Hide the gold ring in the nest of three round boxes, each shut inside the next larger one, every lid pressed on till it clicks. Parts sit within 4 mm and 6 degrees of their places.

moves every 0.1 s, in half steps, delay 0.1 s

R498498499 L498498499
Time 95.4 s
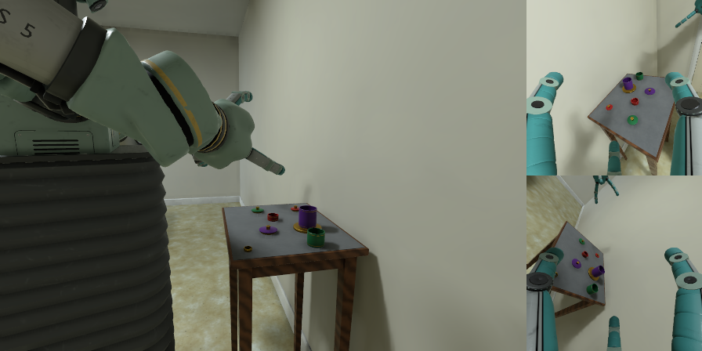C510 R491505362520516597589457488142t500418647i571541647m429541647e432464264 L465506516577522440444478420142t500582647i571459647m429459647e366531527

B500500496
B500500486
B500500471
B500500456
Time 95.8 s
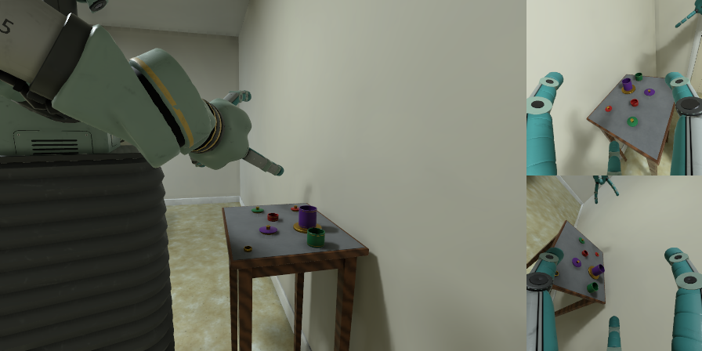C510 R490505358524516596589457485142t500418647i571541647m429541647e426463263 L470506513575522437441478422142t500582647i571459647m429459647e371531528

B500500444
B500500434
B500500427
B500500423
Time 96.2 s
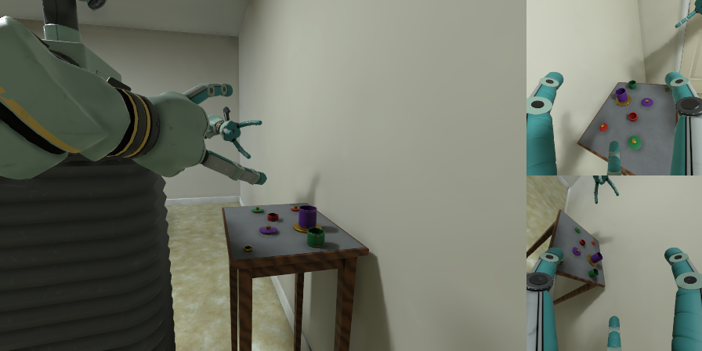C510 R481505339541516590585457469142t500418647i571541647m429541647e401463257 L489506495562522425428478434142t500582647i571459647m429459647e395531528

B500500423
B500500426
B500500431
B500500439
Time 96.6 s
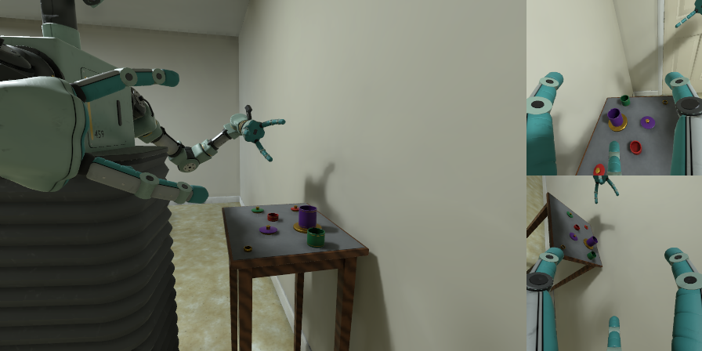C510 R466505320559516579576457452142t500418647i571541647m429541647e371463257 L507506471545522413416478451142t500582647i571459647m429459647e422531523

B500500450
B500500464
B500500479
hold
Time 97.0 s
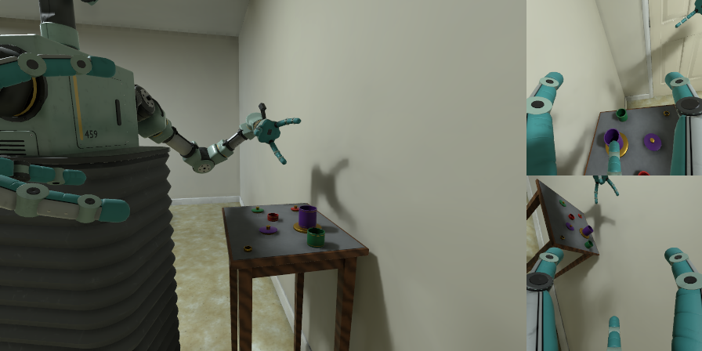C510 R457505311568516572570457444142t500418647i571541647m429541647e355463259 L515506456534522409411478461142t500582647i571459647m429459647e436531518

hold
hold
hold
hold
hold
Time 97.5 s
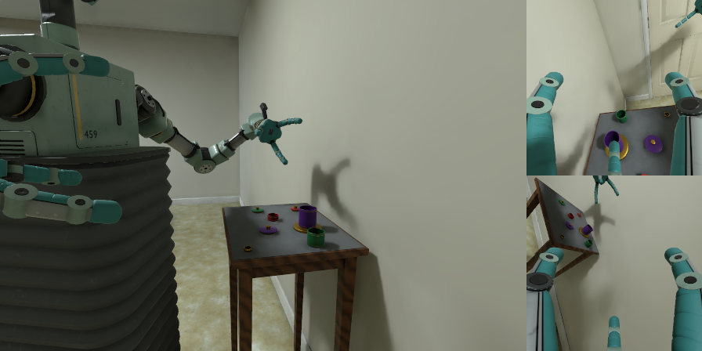C510 R457505311568516572570457444142t500418647i571541647m429541647e355463259 L515506456535522409411478461142t500582647i571459647m429459647e436531518

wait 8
L494498493508498500500t500497500i498501500m502501500
L492500486515496502500t500489500i490506500m510506500
L486504475521494502500t500488500i490506500m510506500
L481508464524494503500t500490500i490506500m510506500
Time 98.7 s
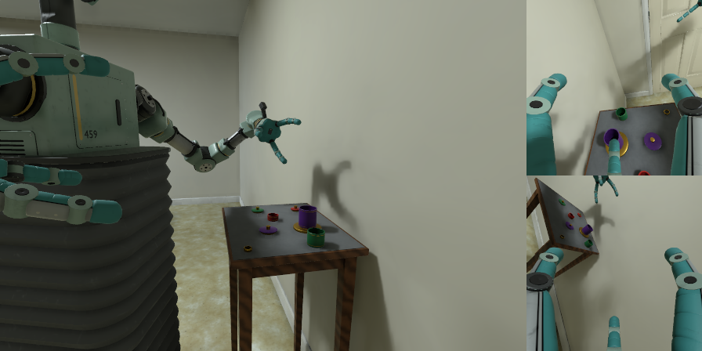C510 R457505311568516572570457444142t500418647i571541647m429541647e355463259 L514507454536529411412480458129t500572647i563464647m437464647e436529519

L474516454528494504500t500493500i491505500m509505500
L471522444528494504500t500494500i490506500m510506500
L470528442530494503500t500495500i490505500m510505500
L470532440528494504500t500494500i491505500m509505500e522488496
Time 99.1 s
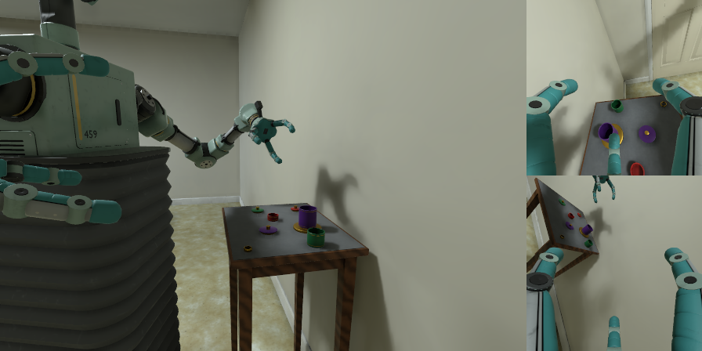C510 R457505311568516572570457444142t500418647i571541647m429541647e355463259 L510511445538545419414486451106t500564647i552470647m448470647e437526521

L470534442530494503500t500493500i490506500m510506500e529486491
L470536442531494505500t500492500i490506500m510506500e538488487
L473538445531494505500t500492500i490506498m510506498
L473542445531494505500t500492500i490506493m510506493
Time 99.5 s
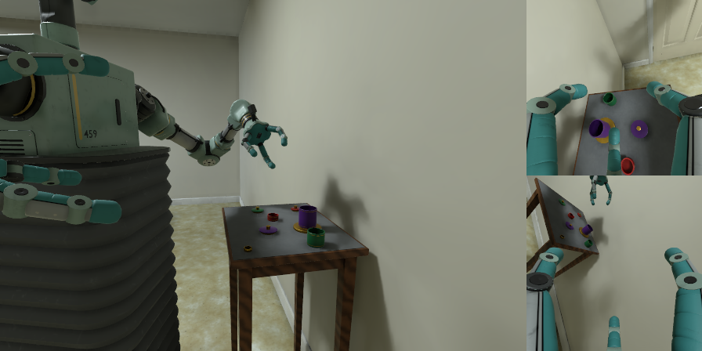C510 R457505311568516572570457444142t500418647i571541647m429541647e355463259 L505519435540560431416493446082t500555647i540477647m460477647e443523519

L474544447531494505500t500492500i490506489m510506489
L474544449531494505500t500491499i490506488m510506488
L475546451531494507500t500489493i491505492m509505492
L475548451531494507500t500488490i495503496m505503496
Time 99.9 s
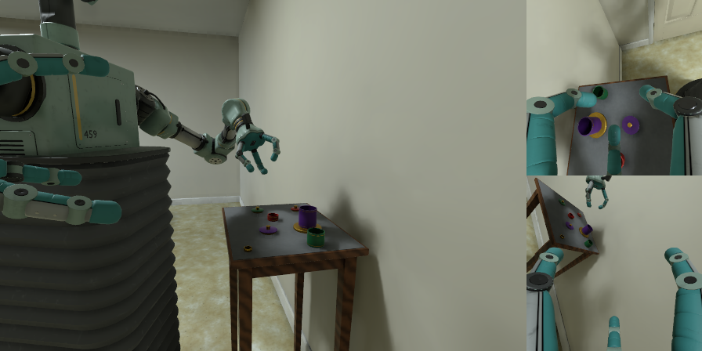C510 R457505311568516572570457444142t500418647i571541647m429541647e355463259 L501527426540573445418501442054t500543645i527484634m473484634e453521514

L476550453529494508500t500487488
L478552454529494506500t500488492i497502500m503502500
L479554456527496507500t500491495e559486445
L479556458527496507500t500497501i497501499m503501499e559474447
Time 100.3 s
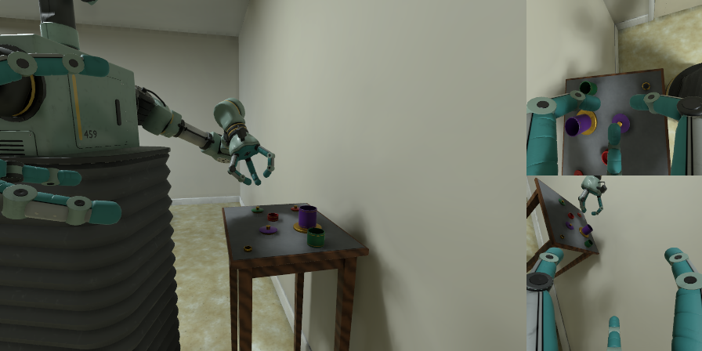C510 R457505311568516572570457443142t500418647i571541647m429541647e355463259 L497537418539583460420509440038t500528633i523487633m477487633e464519504

L480558462525496507500t500500501i490505495m510505495e556466450
L481560466525496507500t500502499i499500500m501500500e554466449
L482562468523496506500t500498498e550464450
L485564471521496508500i504498502m496498502e547460448
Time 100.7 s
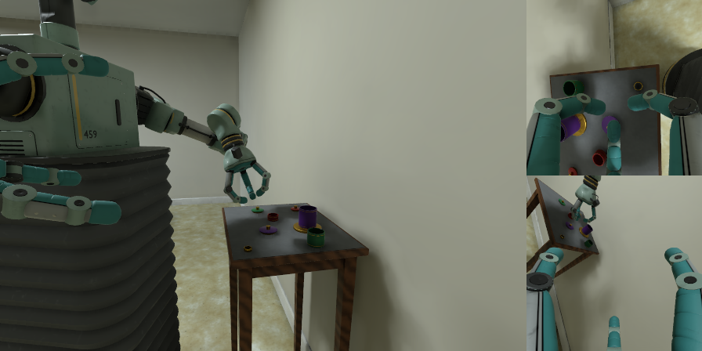C510 R457505311568516572570457443142t500418647i571541647m429541647e355463259 L494548412536590475421515440033t500528633i520488632m480488632e473513495

L488566474522498517500e546458445
L489566478524498526500e543464441
L490566482522498531500e534478446
L494562485517500530500e524490453
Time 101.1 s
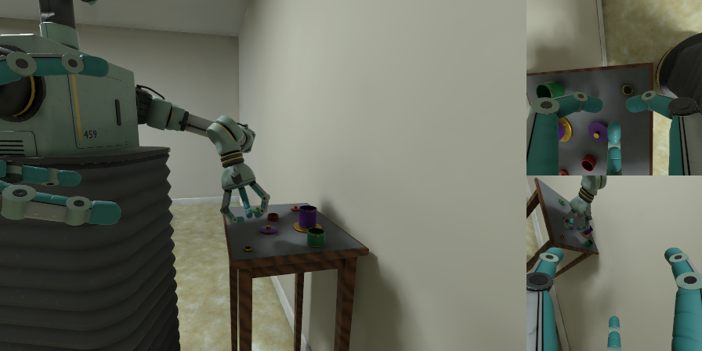C510 R457505311568516572570457443142t500418647i571541647m429541647e355463259 L492561408525596489420513441035t500526632i522487632m478487632e481506485

L495556491513500530500e514502464
L499546496510500528500
L499532498510500526500
L500520500511500524500
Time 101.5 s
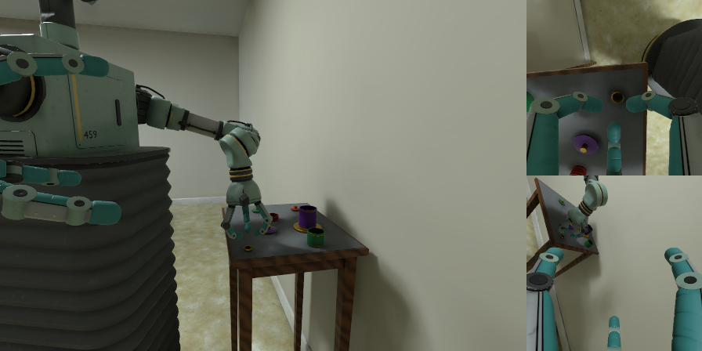C510 R457505311568516572570457444142t500418647i571541647m429541647e355463259 L491570407507600496419504441035t500526632i522487632m478487632e483507479

L500508500507500517500
hold
hold
hold
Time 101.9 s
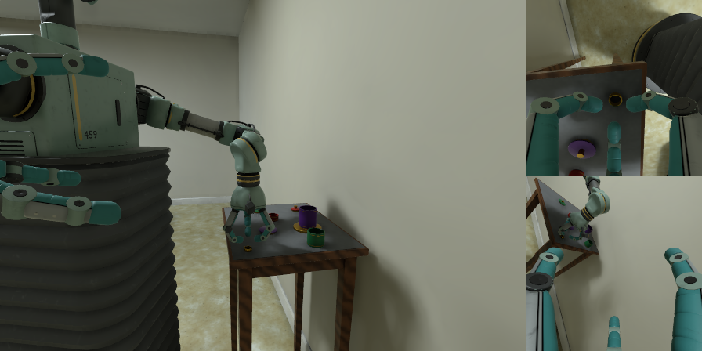C510 R457505311568516572570457443142t500418647i571541647m429541647e355463259 L491571406500600500419500441035t500526632i522487632m478487632e484507476

hold
hold
hold
L497498503
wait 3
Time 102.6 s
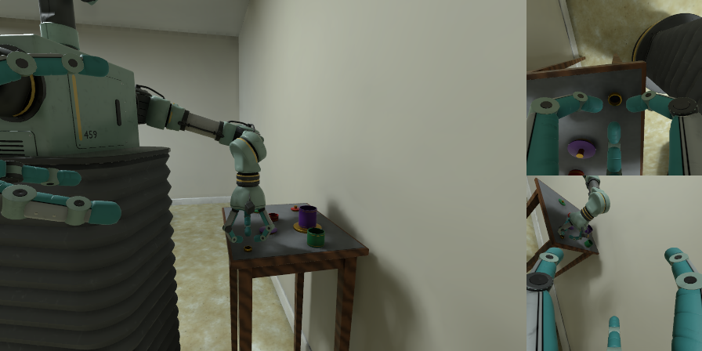C510 R457505311568516572570457444142t500418647i571541647m429541647e355463259 L491571407500600500419500441035t500526632i522487632m478487632e484507477

hold
L499506502
L498516501t500499500
L496528501502500499500t500496499i497502499m503502499
L496532501t500496500i497502500m503502500
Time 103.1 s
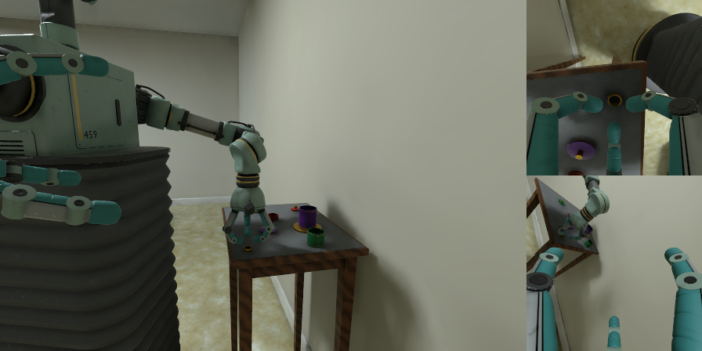C510 R457505311568516572570457444142t500418647i571541647m429541647e355463259 L491573407500600500419500441034t500525632i522487632m478487632e483508476

L498524501t500495500i496502500m504502500
L499514502i496502501m504502501
Lt500497500i496502500m504502500
L499500502t500497500i496503500m504503500
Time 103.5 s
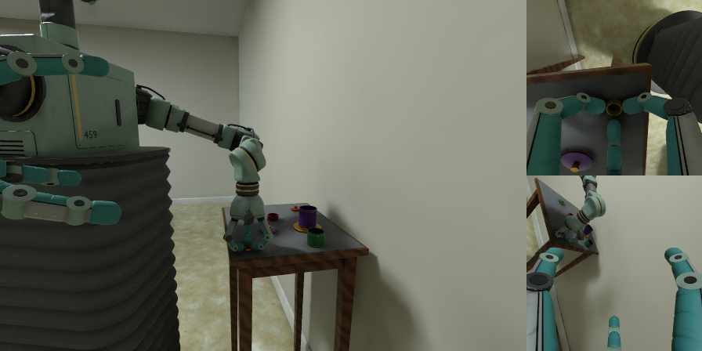C510 R457505311568516572570457444142t500418647i571541647m429541647e355463259 L491577406500600501419500442025t500520632i518489632m482489632e483510476

Lt500497500i496503500m504503500
Lt500496500i496503500m504503500
Lt500501500i501500500m504502500
Lt500500499i498501498m502501498
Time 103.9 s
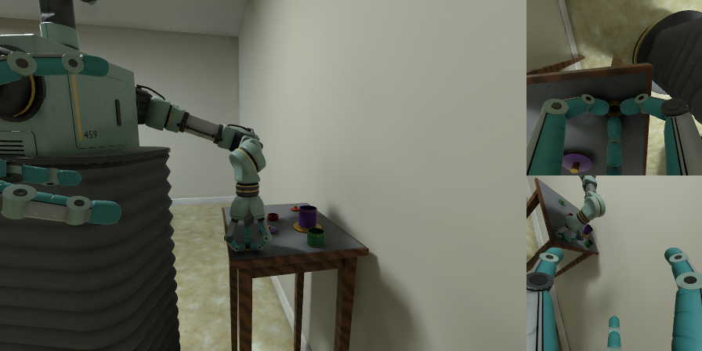C510 R457505311568515572570457444142t500418647i571541647m429541647e355463259 L491577407500600501419500441017t500517633i514492633m486492633e483510476

L499496502t500498498i496502497m503502497
L499490502t500498499m501501499
L498478501i497501499
L499466504498500499500m501501499
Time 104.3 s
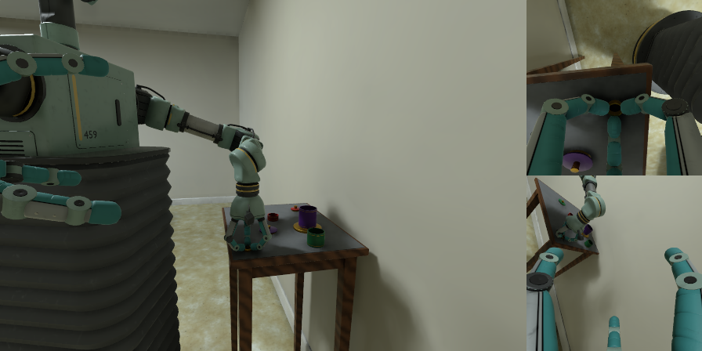C510 R457505311568516572570457444142t500418647i571541647m429541647e355463259 L491577407500600501419500442016t500518632i514492632m487493632e483509476

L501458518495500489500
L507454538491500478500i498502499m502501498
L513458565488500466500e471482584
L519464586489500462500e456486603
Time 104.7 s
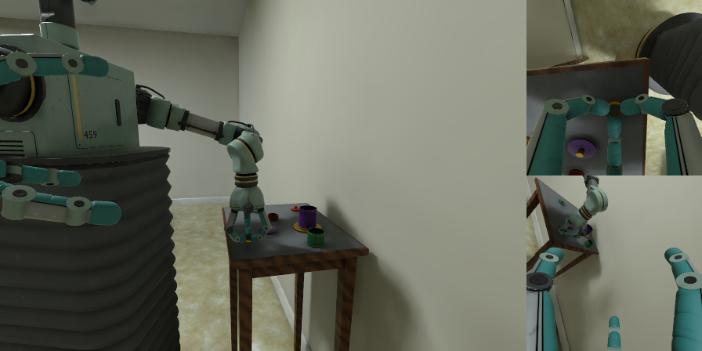C510 R457505311567515572570457444142t500418647i571541647m429541647e355463259 L492570410508600497419505441016t500518632i513492632m487493632e481505484

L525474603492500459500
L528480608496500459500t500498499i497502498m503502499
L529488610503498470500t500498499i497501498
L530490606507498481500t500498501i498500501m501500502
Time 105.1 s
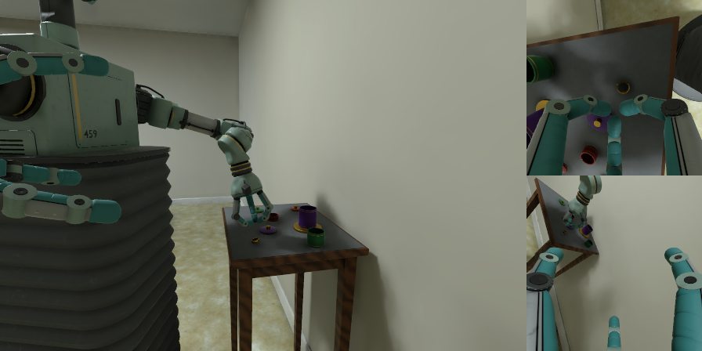C510 R457505311568516572570457444142t500418647i571541647m429541647e355463259 L497565427532594492422521441011t500516631i511494631m489494631e471503503

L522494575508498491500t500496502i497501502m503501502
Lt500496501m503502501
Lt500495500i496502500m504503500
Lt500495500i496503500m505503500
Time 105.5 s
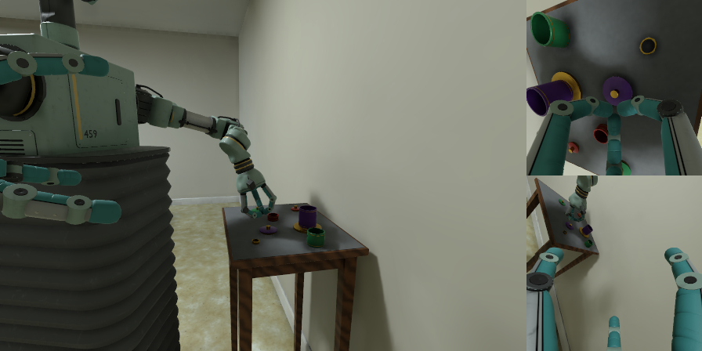C510 R457505311568516572570457444142t500418647i571541647m429541647e355463259 L501565439537593496424528441005t500512633i508495633m492495633e467500510

L498498501t500500501i501500500m500499500
L496494495500500508500t500511501i510494500m489493500
L496490487501500518500t500515500i515491499m485491499
L495486468502500527500t500514500
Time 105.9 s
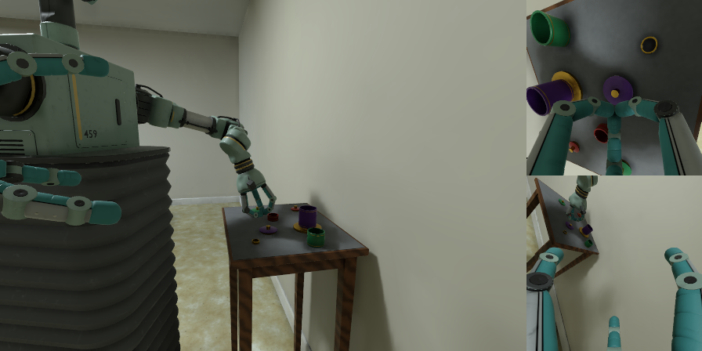C510 R457505311568516572570457444142t500418647i571541647m429541647e355463259 L501565439536593496424527441006t500512634i509495633m491495633e467500510

L490490451503500530500t500507500
L483496430503500530500t500503499
L479506416503500530500
L480516420503500530500
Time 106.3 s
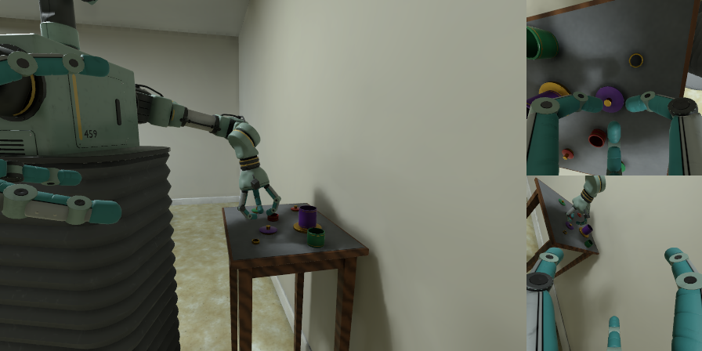C510 R457505311568516572570457444142t500418647i571541647m429541647e355463259 L499564431520598498421515441034t500525633i522487632m479488633e474499501

L484526434503500530500
L489530457501500525500
L493528477
L496518493
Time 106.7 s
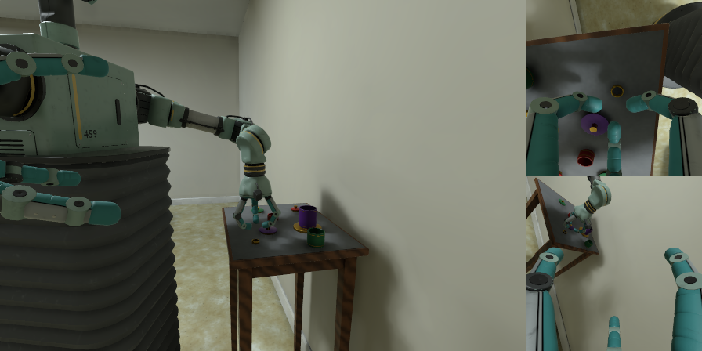C510 R457505311568516572570457443142t500418647i571541647m429541647e355463259 L496568418501600500419501441035t500526632i522487632m478487633e481502486

hold
hold
hold
L499510502
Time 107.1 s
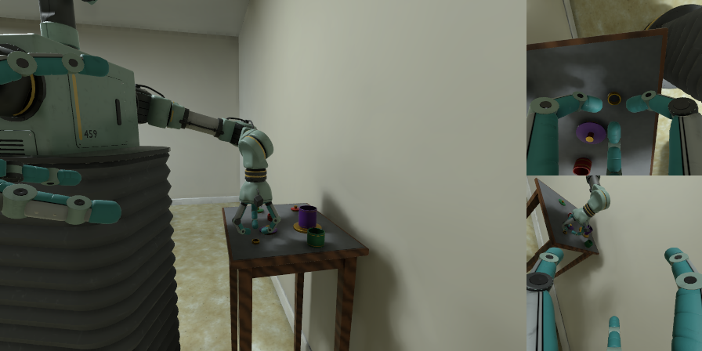C510 R457505311568516572570457444142t500418647i571541647m429541647e355463259 L496570418500600500419500441035t500526632i522487632m478487633e481503486

L499520502t500499500
L499534502t500497499i497502498m503502498
L499536502t500496500i497502500m503502500
L497530503t500495500i496502500m504502500
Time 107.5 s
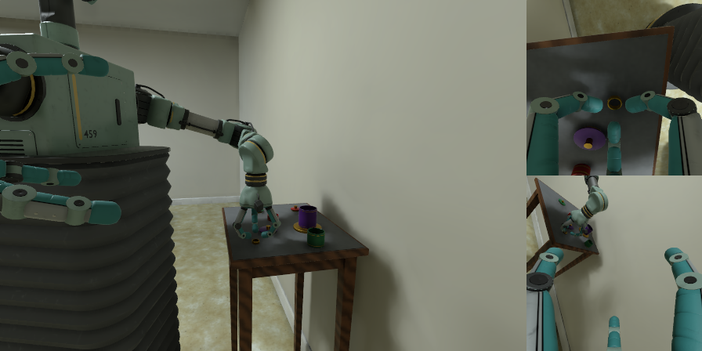C510 R457505311568516572570457443142t500418647i571541647m429541647e355463259 L496574418500600500419500441032t500524632i521488632m480488632e481505486

L499516502i497502501m503502501
L498504501t500497500i496502500m504502500
L498500501t500497500i496502500m504502500
Lt500497500i496502500m504503500
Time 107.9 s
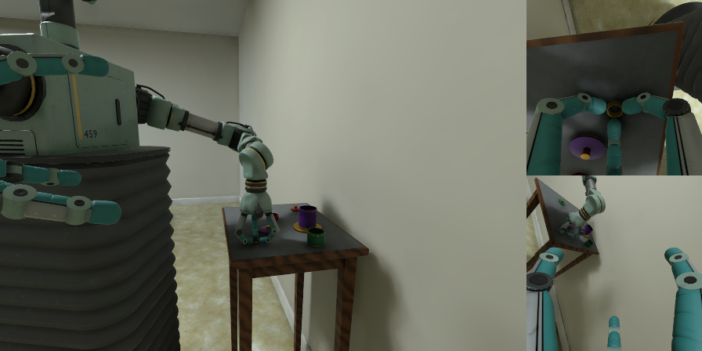C510 R457505311568516572570457444142t500418647i571541647m429541647e355463259 L496578418500600500419500441021t500519632i516491632m484491632e480507486

Lt500497500i496502500m504503500
Lt500496500i496502500m504503500
Lt500500499i498501499m502501498
L499496502t500499498i497502497m504502497
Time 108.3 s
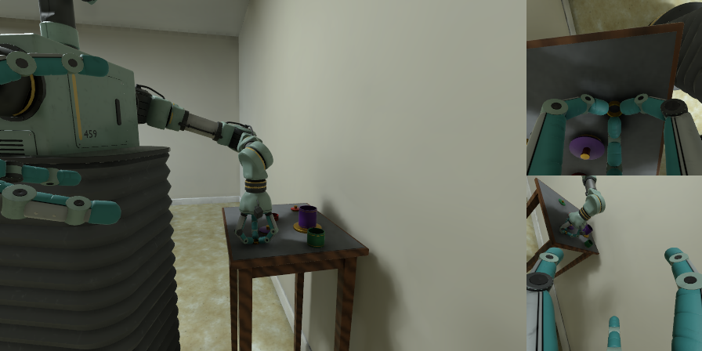C510 R457505311568515572570457444142t500418647i571541647m429541647e355463259 L496577418500600500419500441017t500517633i514491633m486492633e480507486

L499490502
L499478502m503501498
L499466504499500498500
L501458516498500488500i499501499
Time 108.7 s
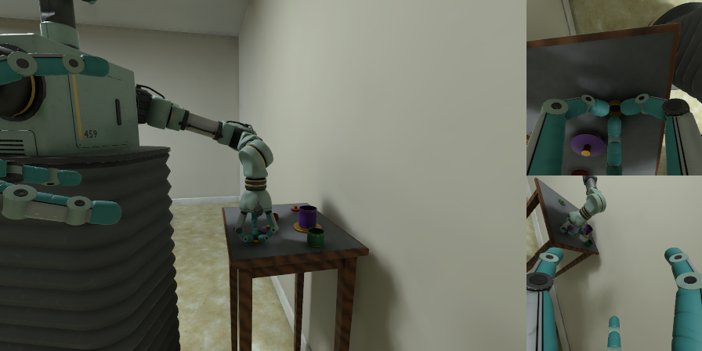C510 R457505311568516572570457444142t500418647i571541647m429541647e355463259 L496575418500600500419500441016t500518632i514492632m487493632e480506486

L504454534495500476500
L509456560494500464500m502501499e465482577
L516462583492500459500i498502499
L521472600496500457500
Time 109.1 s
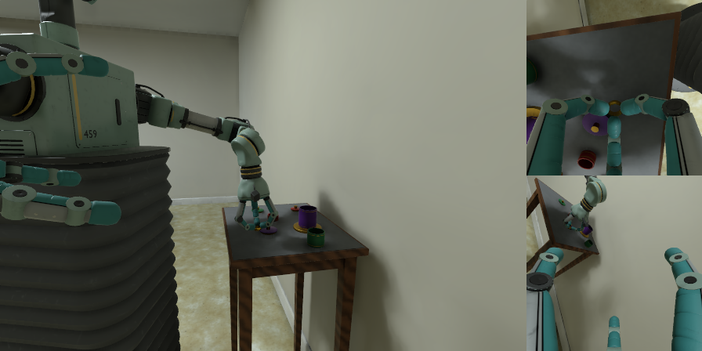C510 R457505311567515572570457444142t500418647i571541647m429541647e355463259 L498568426518598496420513441016t500518632i514492632m487493632e475502497

L525480605500500458500
L526488607505498469500i499502499m501501499
L528492607509498483500m500501499
L531496605510498505500
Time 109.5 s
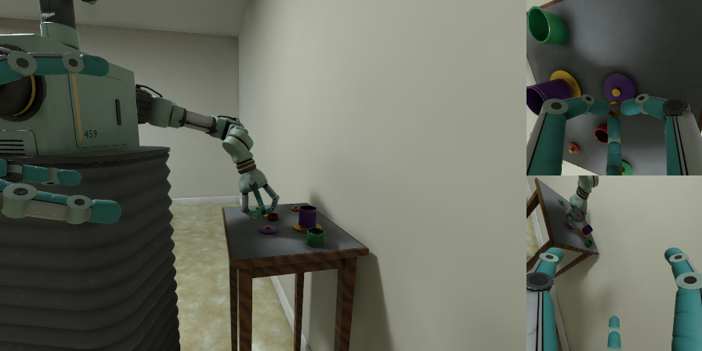C510 R457505311568516572570457444142t500418647i571541647m429541647e355463259 L504565445537593498425529441016t500518632i514492632m487493632e464499513

L533498603509498524500t500499500i499501499
L529502591505498538500t500498500i498501499m502501499
L525504576502500543500
L518506553499500544500
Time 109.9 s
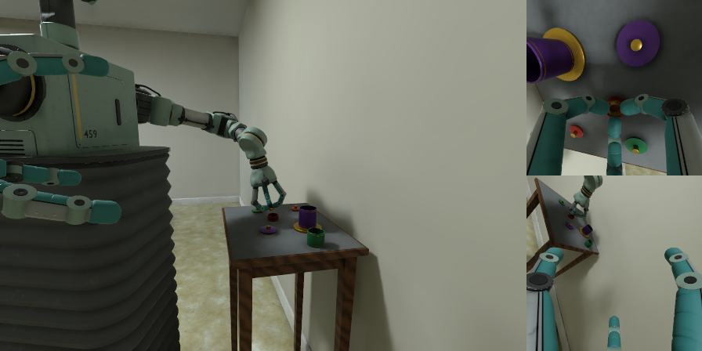C510 R457505311568516572570457444142t500418647i571541647m429541647e355463259 L509566461520598502421517442016t500517632i514493632m487493632e460494518

L512508534496500541500t500498499i497501499
L505506517496500528500
Lm503502499
L499498502499500504500
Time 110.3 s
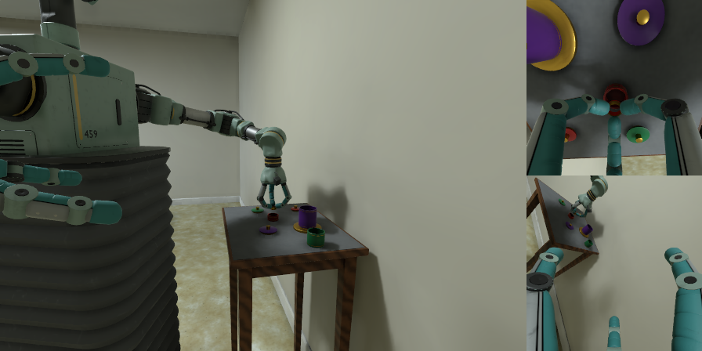C510 R457505311568516572570457444142t500418647i571541647m429541647e355463259 L510567466501600500419501442016t500517632i514492632m487493632e463493516

Lm502502499
hold
L498500501
L498508501
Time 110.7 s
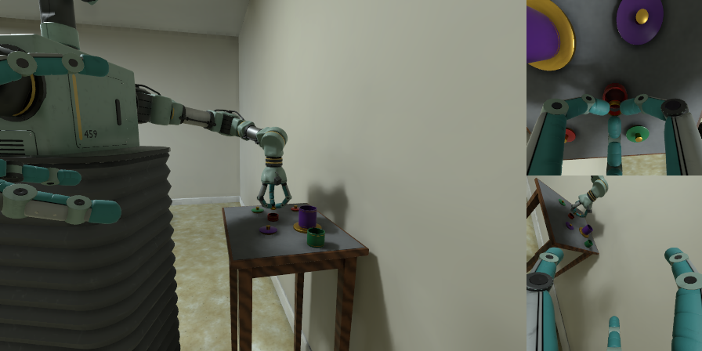C510 R457505311568516572570457444142t500418647i571541647m429541647e355463259 L510567466500600500419500442016t500517632i514492632m487493633e463493516

L496516499
L496526501
L498532501i498501499m502501499
L499526502t500499500i499500500m501500500
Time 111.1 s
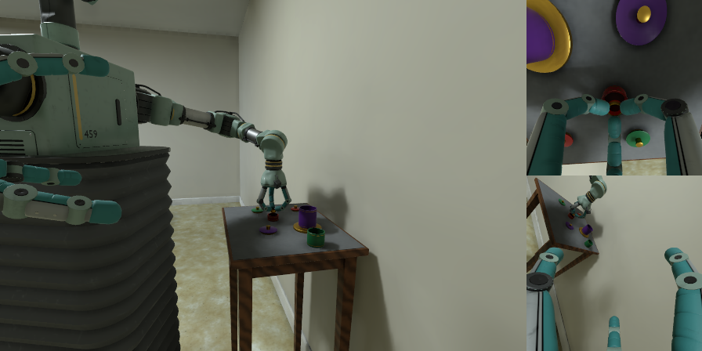C510 R457505311568516572570457444142t500418647i571541647m429541647e355463259 L510571466500600500419500442016t500517632i514492632m487493633e463495515

L498514501t500501500i501500500m499500500
Lt500503500i502499500m498499500
Lt500504500i504498500m496498500
L498494501t500507500i507495500m492495500
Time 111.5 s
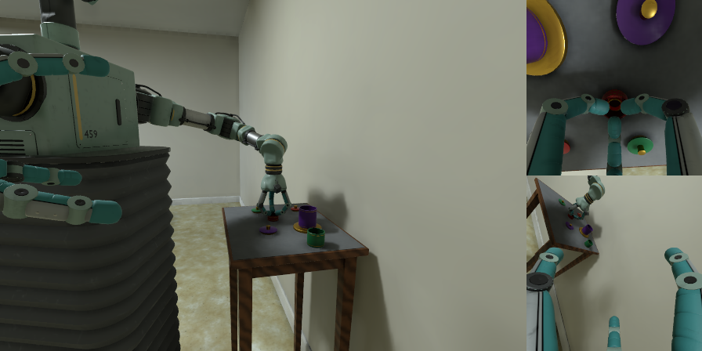C510 R457505311568516572570457444142t500418647i571541647m429541647e355463259 L510573466500600500419500442020t500520632i516492632m485492633e463496515

L498488501t500506500
L498478501
L498470501
L498468501
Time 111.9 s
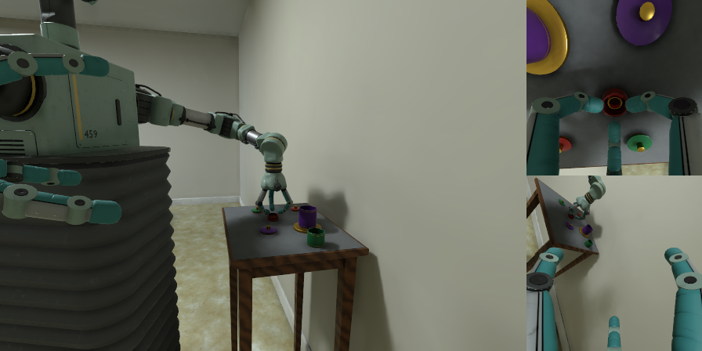C510 R457505311568516572570457444142t500418647i571541647m429541647e355463259 L510571465500600500419500442034t500525632i521488632m479488633e463494515

L499470502
L499480502
hold
hold
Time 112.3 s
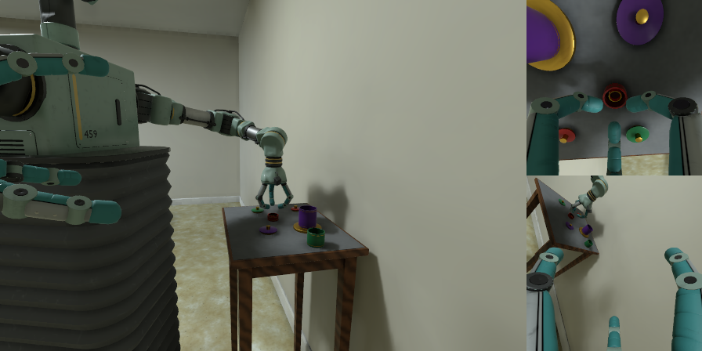C510 R457505311568516572570457444142t500418647i571541647m429541647e355463259 L510567466500600500419500442034t500526632i522487632m478488633e463493516

hold
Lt500502502i502499502m498498502
Lt500513510i513493510m487493510
Lt500532516i530483516m470482516
Lt500546512i540477512m460477512
Lt500542504i536479504m464479504
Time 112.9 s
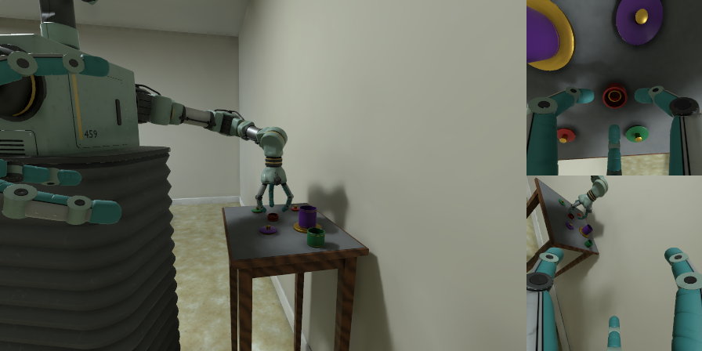C510 R457505311568516572570457444142t500418647i571541647m429541647e355463259 L510567466500600500419500442096t500556649i548472648m451472649e463493516

Lt500526498i523487498m478487498
hold
hold
hold
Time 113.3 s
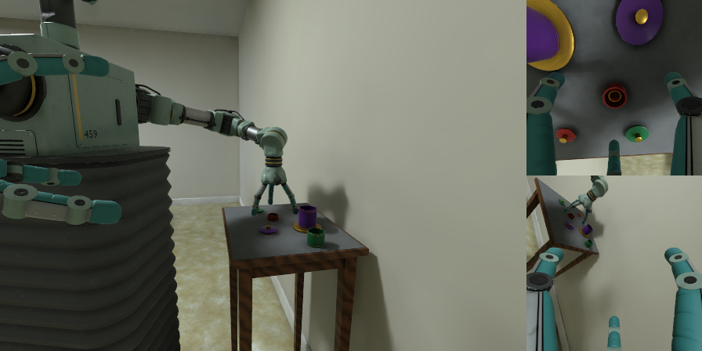C510 R457505311568516572570457444142t500418647i571541647m429541647e355463259 L510567466500600500419500442142t500582647i571459647m430459647e463493516

L498492501501500489500t500489500i492504500m507504500
L499486502503500476500t500487500i489506500m510506500
L500480506506500463500t500488500i490506500m509506500
L504478513506500458500t500493499i491505499m509505499
L510476520508500462500t500494500i490506500m509505500
